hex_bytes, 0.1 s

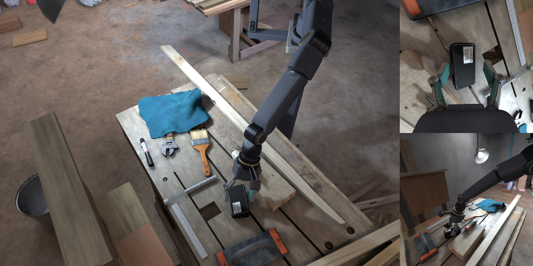R 69 896 472, -21 90 -38, -96 -25 -8, 72. Camera 940, -5 77 64, 100 6 0

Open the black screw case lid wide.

8057FF7EA7527CE7BB407
